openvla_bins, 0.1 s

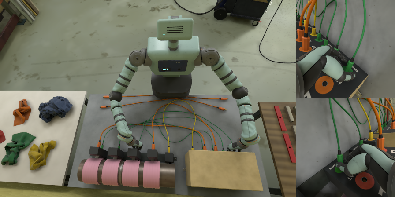R -79 357 1121, -17 80 57, 97 4 23, 0, tips 25 32 102, 14 49 106, 5 38 53. L 561 355 1056, 39 77 51, 88 -15 -45, 20, tips 13 -17 104, 13 -62 105, 6 -36 62. Base. Camera 2059, -9 -45 -89

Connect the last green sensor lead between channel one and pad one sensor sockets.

128 127 129 128 129 127 0 128 128 128 128 128 128 128 128 128 128 128 128 128 128 128 63 128 128 128 128 128 128 128 128 128 128 128 128
